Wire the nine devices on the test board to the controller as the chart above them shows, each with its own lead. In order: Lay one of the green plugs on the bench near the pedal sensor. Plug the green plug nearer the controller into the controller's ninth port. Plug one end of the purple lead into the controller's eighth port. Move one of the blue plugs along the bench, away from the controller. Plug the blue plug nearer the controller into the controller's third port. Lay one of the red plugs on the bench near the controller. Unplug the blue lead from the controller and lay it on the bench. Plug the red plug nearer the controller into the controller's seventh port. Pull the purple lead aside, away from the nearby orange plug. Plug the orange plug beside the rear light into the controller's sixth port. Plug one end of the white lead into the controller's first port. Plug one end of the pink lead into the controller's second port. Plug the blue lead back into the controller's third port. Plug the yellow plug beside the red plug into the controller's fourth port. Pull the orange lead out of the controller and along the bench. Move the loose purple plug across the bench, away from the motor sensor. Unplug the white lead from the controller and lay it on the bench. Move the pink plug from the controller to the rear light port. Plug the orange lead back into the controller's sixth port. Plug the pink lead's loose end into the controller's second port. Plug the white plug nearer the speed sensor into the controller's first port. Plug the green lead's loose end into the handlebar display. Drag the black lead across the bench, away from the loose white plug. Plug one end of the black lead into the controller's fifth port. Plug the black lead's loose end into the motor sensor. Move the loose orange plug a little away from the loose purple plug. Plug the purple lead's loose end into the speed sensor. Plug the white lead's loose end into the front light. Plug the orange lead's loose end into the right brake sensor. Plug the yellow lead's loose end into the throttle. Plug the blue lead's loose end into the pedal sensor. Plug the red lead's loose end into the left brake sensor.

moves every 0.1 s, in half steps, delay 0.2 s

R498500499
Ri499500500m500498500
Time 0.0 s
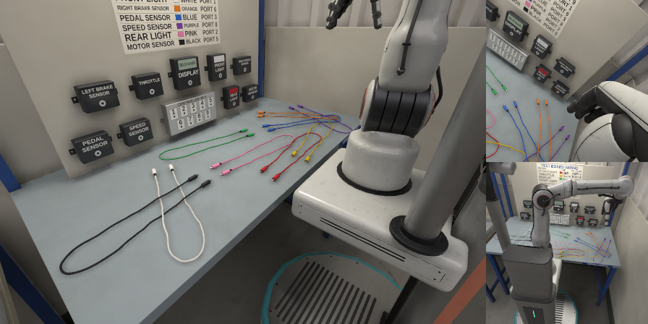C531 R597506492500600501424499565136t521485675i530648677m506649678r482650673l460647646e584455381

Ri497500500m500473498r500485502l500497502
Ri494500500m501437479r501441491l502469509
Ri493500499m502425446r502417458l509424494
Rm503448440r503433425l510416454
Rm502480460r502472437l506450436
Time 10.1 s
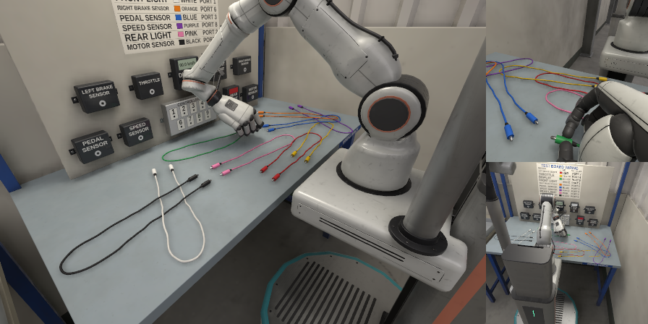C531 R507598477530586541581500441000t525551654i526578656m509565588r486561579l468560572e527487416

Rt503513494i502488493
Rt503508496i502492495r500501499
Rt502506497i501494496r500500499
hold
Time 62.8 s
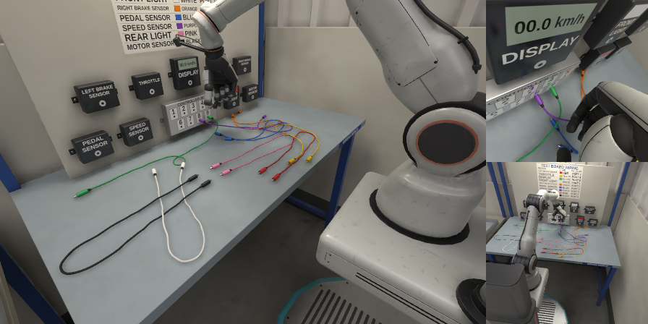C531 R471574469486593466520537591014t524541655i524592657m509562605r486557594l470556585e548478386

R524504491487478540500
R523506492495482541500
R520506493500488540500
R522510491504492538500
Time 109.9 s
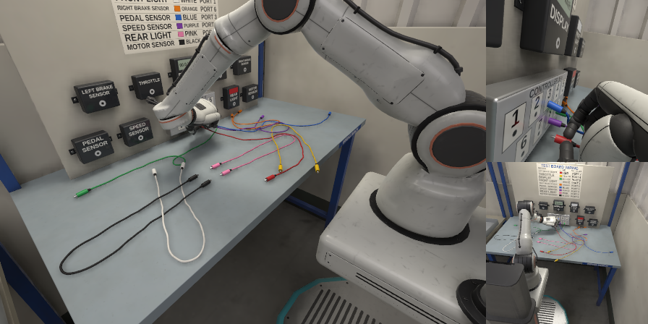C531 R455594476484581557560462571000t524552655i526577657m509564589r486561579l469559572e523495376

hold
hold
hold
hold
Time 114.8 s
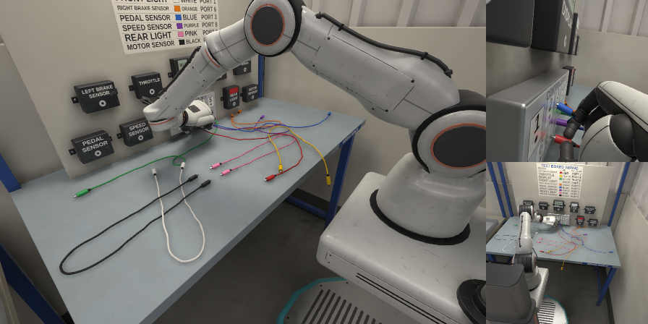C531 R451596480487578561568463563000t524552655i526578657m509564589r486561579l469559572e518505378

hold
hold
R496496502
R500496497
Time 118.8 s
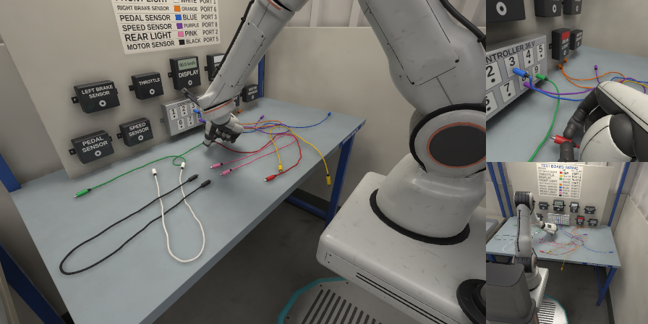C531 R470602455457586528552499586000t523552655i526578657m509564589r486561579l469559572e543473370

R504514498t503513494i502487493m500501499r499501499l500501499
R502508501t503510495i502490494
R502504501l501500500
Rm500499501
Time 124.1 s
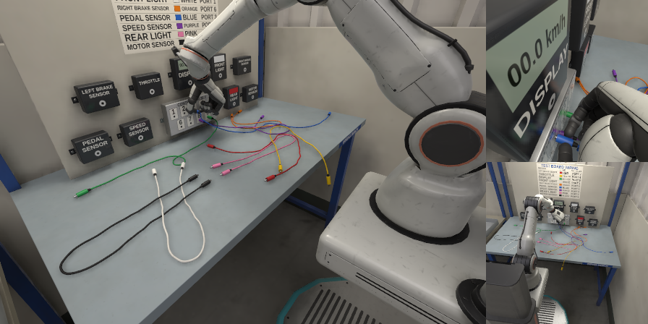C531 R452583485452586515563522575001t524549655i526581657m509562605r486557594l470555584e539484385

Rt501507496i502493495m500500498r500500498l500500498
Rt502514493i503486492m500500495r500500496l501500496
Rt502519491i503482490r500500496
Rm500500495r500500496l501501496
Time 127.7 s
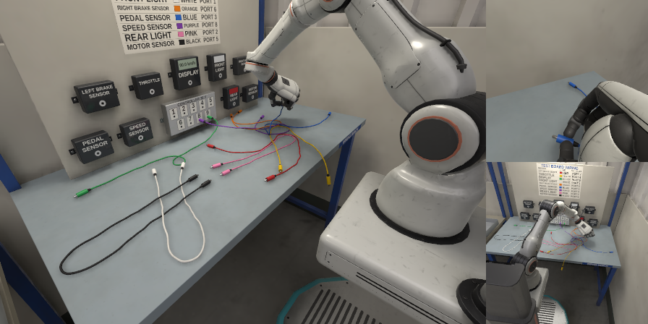C531 R548593525499586551600501502000t524552654i526578656m509564589r486561580l469559573e557491406

R519550519
R510532510t504517492i504482489l500501500
R506520502503500500500
R501514498
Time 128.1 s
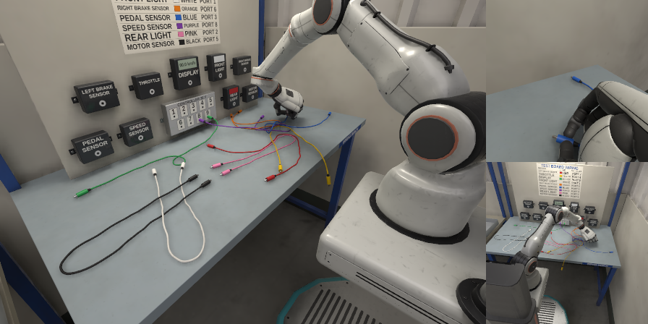C531 R553604530500586551600500500000t524552654i526578656m509564589r486561580l469559572e557498411

R500508497
R498502499
hold
hold
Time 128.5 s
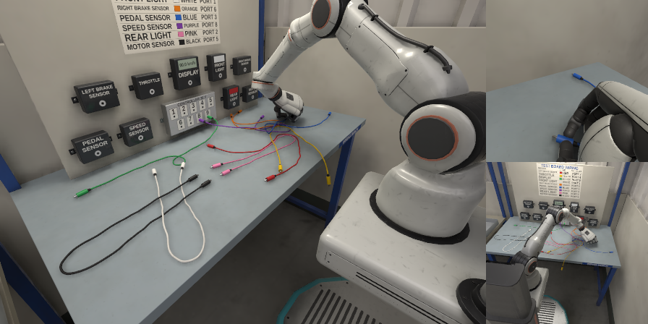C531 R553607530500586552600500500000t525552654i526578656m509564589r486561580l469560572e557500413

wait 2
Rt503516493i504483490
Rt501507497i501492496
R501500498t500499500i500499500
Rt500499500i500501500
Rt500499500i500501499
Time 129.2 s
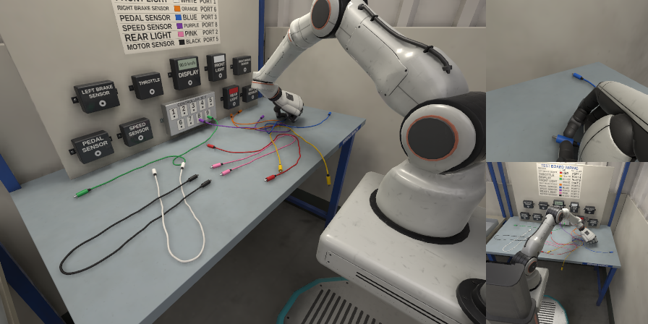C531 R553607530500586552600500500000t525552654i526579657m509564589r486561580l469560572e557500413

Rt500498500i500502499
Rt500496500i500503499
Rt500490501i499511500m500498507r500497504l501497504
Rt500493501i499509500m500497510r500496506l500498504
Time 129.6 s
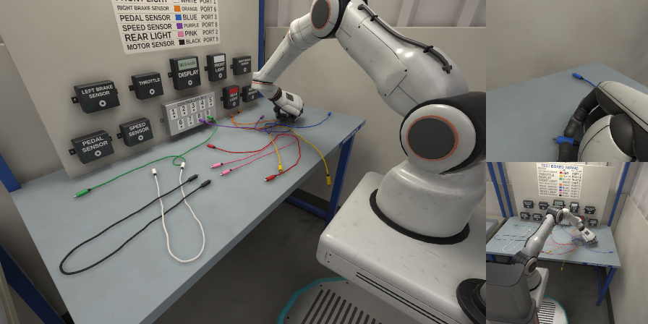C531 R553607530500586552600500500002t525549654i526581656m509564589r486561580l469560572e557500413

Rt500497500m500498511r500498508l500499506
Rm500500508r500499505l501499503
Rt500501500m500501505l501500502
R500496497m500500503r500500503l500500502
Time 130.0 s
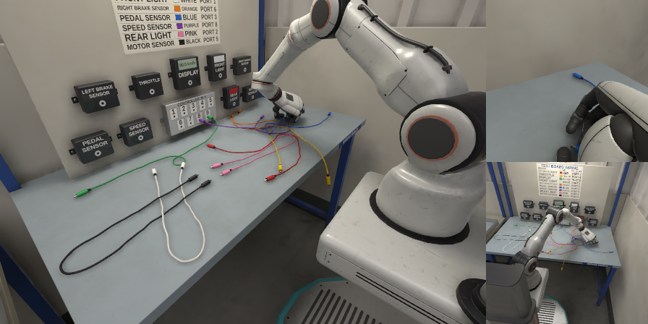C531 R553607530500586552600500500012t525542654i525591656m509561601r486558587l469558578e557500413

R500482497r500500503l500500502
R498460496r500500503l500500502
R483440480500492500500r500500503l501500502
R461432459498482499500t500501500i500499500m500501501l501498504
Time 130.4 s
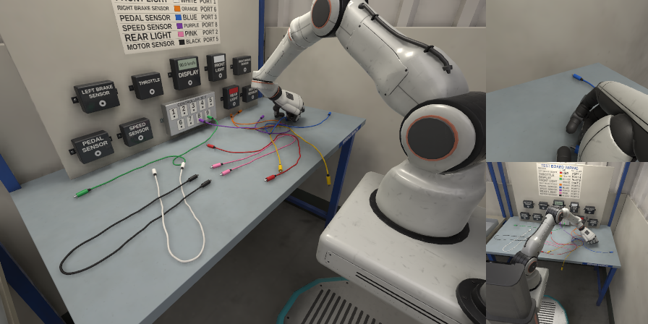C531 R553604530500585552600500500012t525543655i525591656m509561605r486557591l469557581e557500412

R440442440500476500500i500498499m500501500l501498503
R426462428500472500500t499500500i500499500m500500501
R423478423500472500500t500501500i500499500m499500500
R420482423500472500500t500504499i500496499m500500497r500500497l500501497
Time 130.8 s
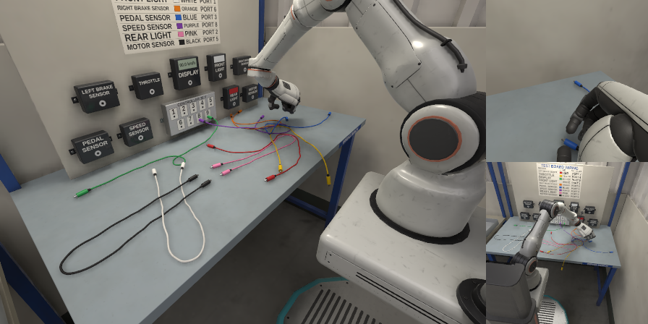C531 R542592521493585552599500514011t525544655i525590656m509562605r486557594l470555584e557487403

R420488423497472500500t500501500i500499500m499500500r499500500l501500500
R418492422497472500500t500499500m500500501r500500501l500500501
R421494422499474502500i500502501m500500502
R420494423499474502500
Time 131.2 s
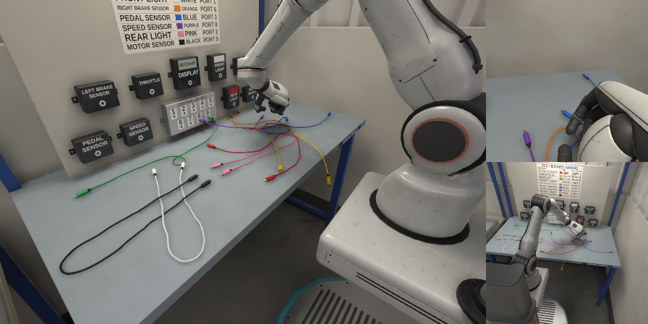C531 R522589502481585548593499537009t524545654i525589656m509561605r486557593l470555584e555476388

R420494423499474502500
R422498424497474500500
R422500424497472500500
R419500425499472502500
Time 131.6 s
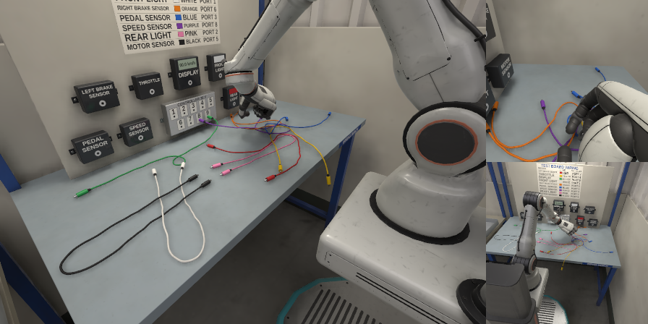C531 R506588487473585545585499552010t524544654i525590657m509562605r486557594l469555585e553472380

R420502426499474502500
R419504425499472502500
R420506426499472502500
R423514426497472500500
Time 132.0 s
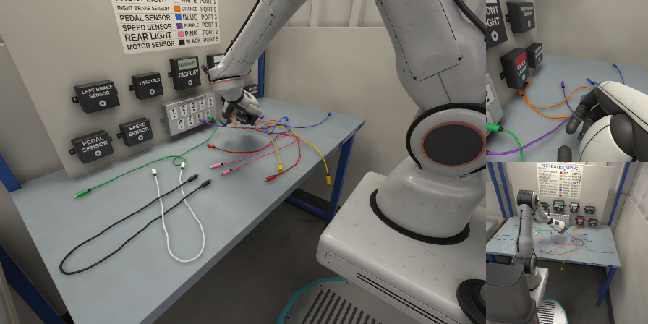C531 R487589470465586538573499568010t524544654i525590657m509562605r486557594l469555585e551470372

R430528433497474500500
R445542447499478502500
R467546468499486502500
R488542486
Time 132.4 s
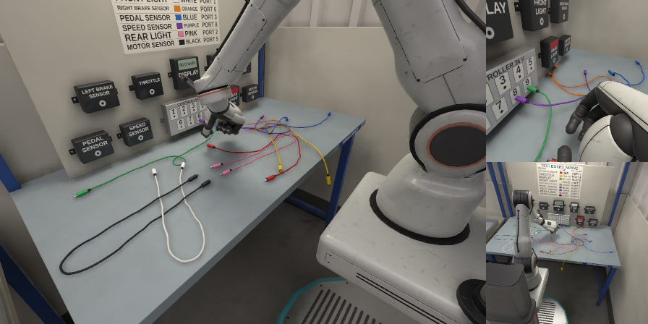C531 R470593454459586531558499581010t524544654i525590657m509562605r486557594l469555585e547470367

R500526497
R503510500
hold
hold
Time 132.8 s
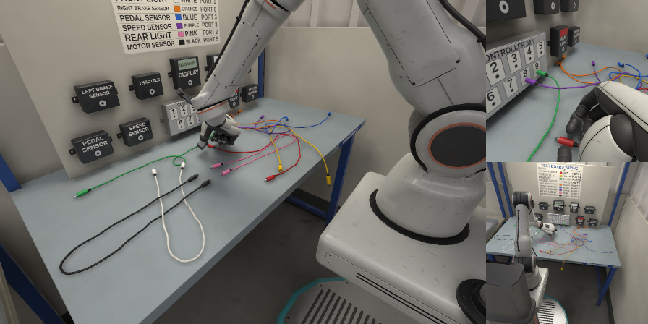C531 R467601451457586529555500584010t524544654i525590657m509562605r486557594l469555585e542473368

hold
hold
R503498502
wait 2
R508510509
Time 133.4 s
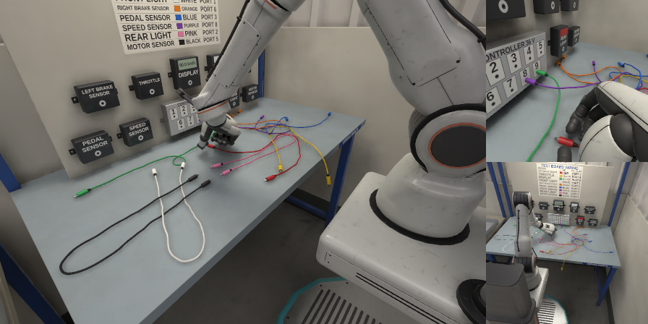C531 R467601451457586528555500584010t524544654i525590657m509562605r486557594l469555585e542473368

R515522516
R513524512
R508518503
R504512501
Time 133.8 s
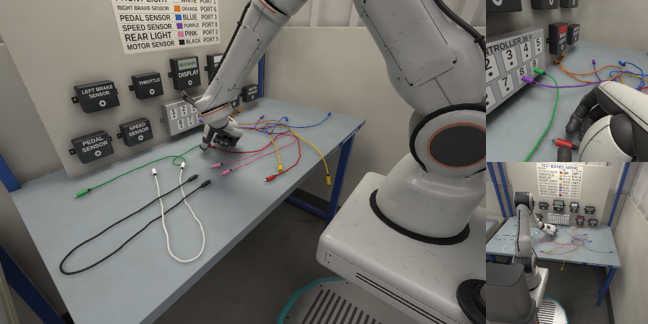C531 R469604454457586528555500584010t524544654i525590657m509562605r486557594l469555585e541474370

R504510501
hold
R503502500
Rt500503500i500497500
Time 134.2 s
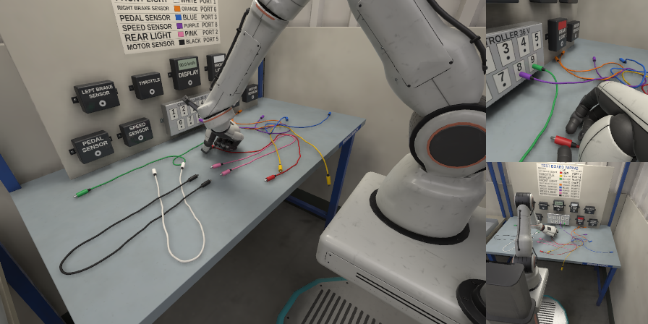C531 R469607454457586528555500584010t525544654i525590657m509562605r486557594l469555585e540476372

Rt500506500i500495500
hold
Ri500495500
Ri500495500
Rt499502500
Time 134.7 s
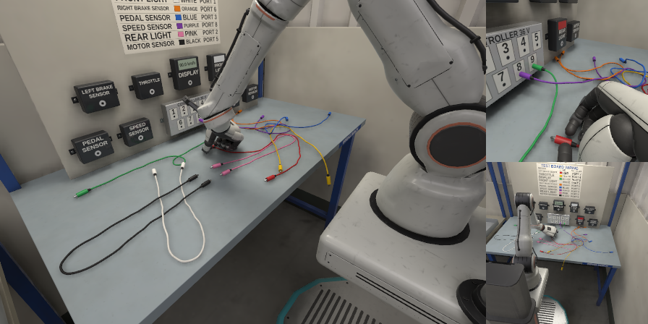C531 R469607454457586528555500584003t525549654i525586656m509562605r486557594l469555585e540476372

Ri500495500
Rt499499500
Ri500500499
Rt500507497i501494496m500500498r500500498l501500498
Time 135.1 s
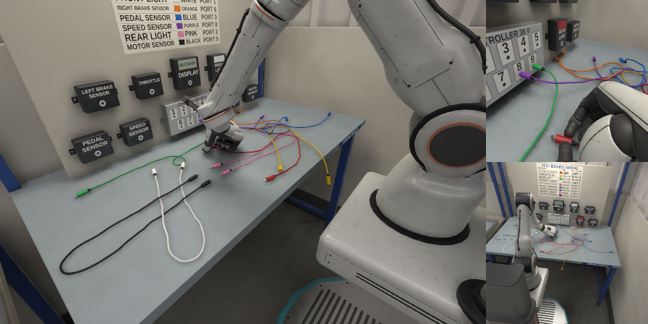C531 R469607454457586528555500584000t525550654i526581657m509561605r486557594l469555585e540476372

Rt501514494i502488493m500500495r500500496l501501496
Rt502519491i503483491r500500496
Rm500500495r500500496l501501496
Rt502519491i503484491m500500496r500500496l501501497
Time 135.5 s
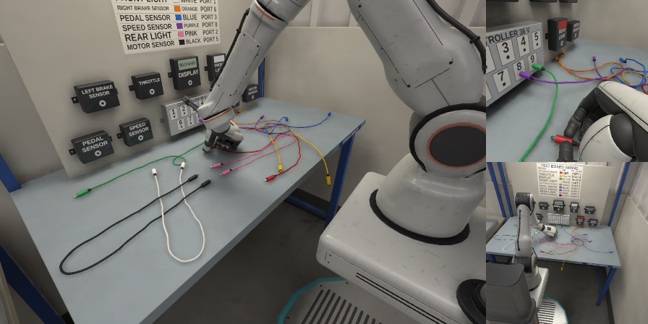C531 R469607454457586528555500584000t525552653i526579655m509562603r486557592l470556582e540476372

Rm500500496r500500496l501501497
Ri502483491m500500496r499501496l500501497
Rm500500496r499501496l500501497
Ri500483490m500500496r500501496l500501497
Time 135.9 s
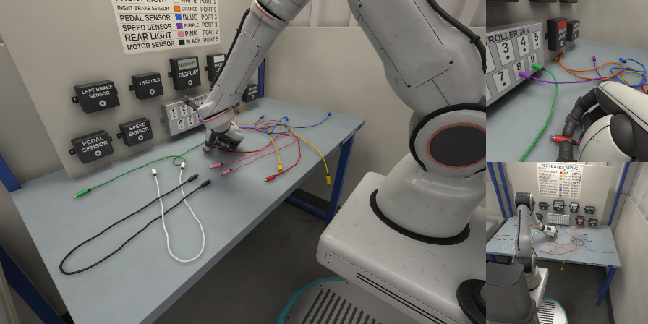C531 R469607454457586528555500584000t525552654i530579656m509562597r486557587l470557578e540476372

Rm500501496r500501496l500501497
hold
R503496500m500502498r499502498
R502480501
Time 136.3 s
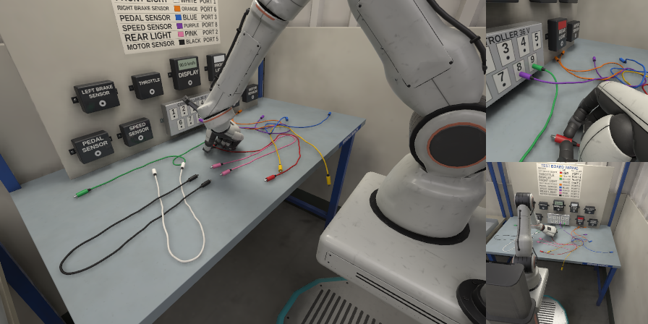C531 R469607454457586528555500584000t525553654i526578656m509562591r486559581l469559573e540476372

R498456506504500498500t503516492i503485492m500501499r500502499l500500499
R491438518517504487500t503514493i503488493r500502499
R483434533529508477500t502512495i502490495m500500499
R477452538537510470500t502514493i502488493
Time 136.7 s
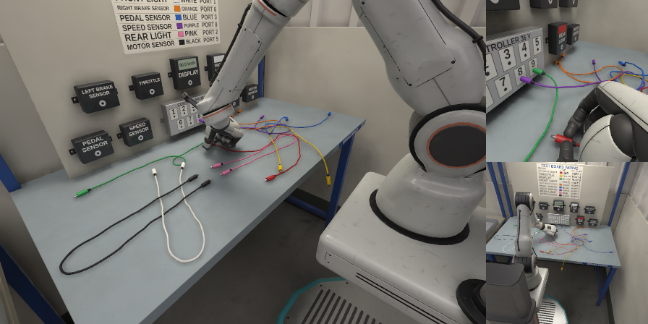C531 R469601455459586531555496583000t525552654i526578656m509564589r486560580l469559572e541474370

R471470543540512470500t503516492i502486492
R467490545536512472500t503518491i503484491
R463500547533510475500t503518490i503483490
R462510544525506483500m500500501
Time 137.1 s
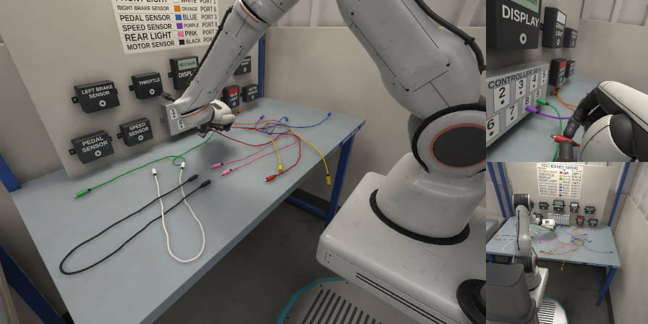C531 R466592464478583551557468576000t525553654i527579656m509564588r486561579l469559572e533481370

R466516539516502492500
R472516531t503516492i503485492
R480512520t503517491i503484491
R491506508502500501500t503518490i503483490
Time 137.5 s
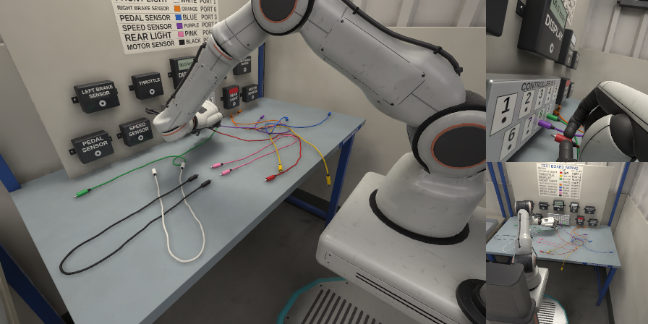C531 R458594475493575566554447566000t525553654i526579656m509564589r486561579l469559572e520499375

R500500503t503516491i503485491
Rt502512494i500489494m500501498r499501499l500501499
Rt501508496i497493496
Rt502508496m500500499
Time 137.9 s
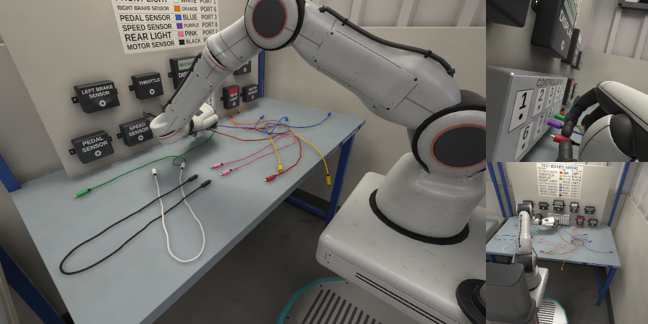C531 R456595477493574567554447565000t526553654i530579657m509564589r486561579l469559572e519502376

Rm500499501l501500501
R500498500
R496498502497504498500r500499500l501499501
R494496505493508492500
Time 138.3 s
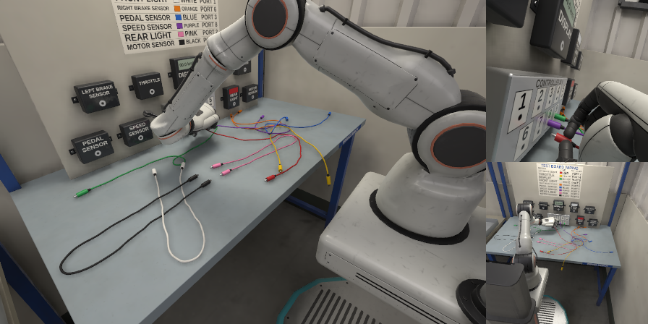C531 R456595477493574567554447565000t526553654i526579656m509564588r485562578l468560571e519502376

R491496506493508490500
R491496506492506491500
R492496504493506492500
R494494505493508492500
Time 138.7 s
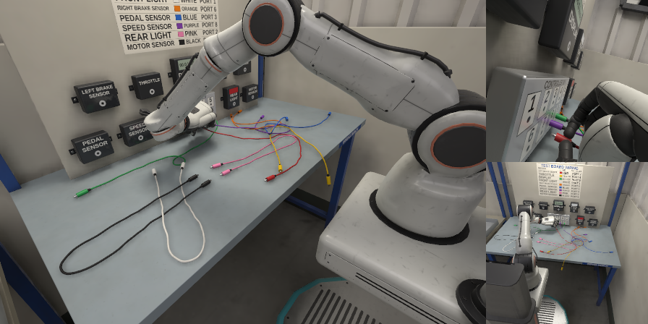C531 R454595478499577564555447565000t526553654i526579656m509564588r485561579l468559572e517505377

R492496507492508491500
R492496507493506492500
R494498505
R495498504
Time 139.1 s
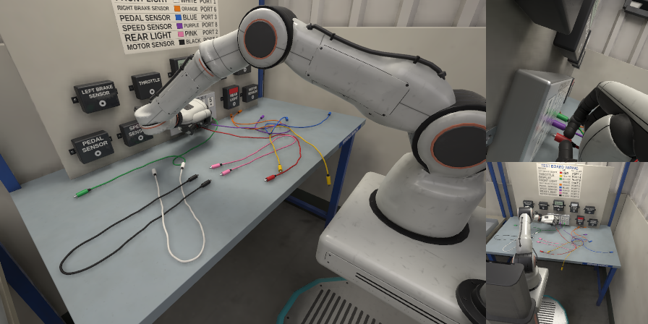C531 R452595479509581558555448565000t526553654i526579656m509564588r485561579l468559572e514512378

R496498505
R496498505
hold
R499498504t502510495i502491495
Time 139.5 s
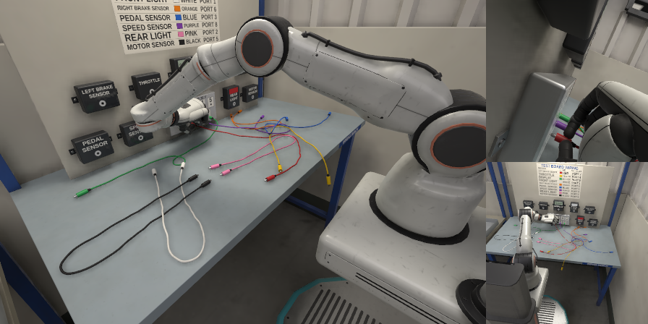C531 R451595479510581557555447565000t525552654i526579656m509564588r485561579l468559572e514514379

Rt502512494i502489494
Rt503514493i503487493
Rt503516492i503485492
Rt503518490i503484490
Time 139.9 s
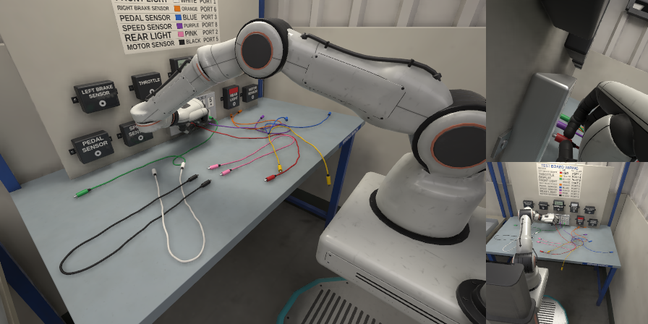C531 R451595480510581557555447565000t525553654i526579656m509564588r485561579l468559572e514514379

Ri503483490
Rt503519490
R499496502
hold
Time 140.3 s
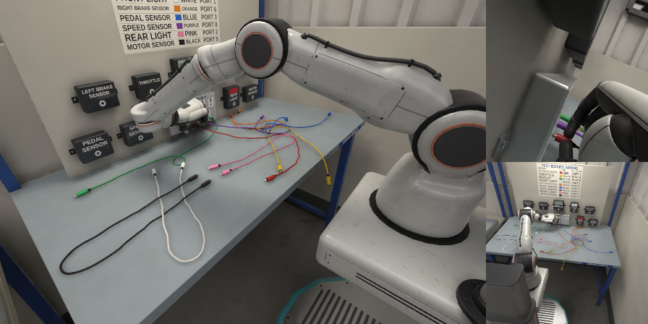C531 R451595480510581558555447565000t525553654i526579656m509564588r485561579l468559572e514514379

hold
R496498505500502500500
R494498505
R494498505502502501500
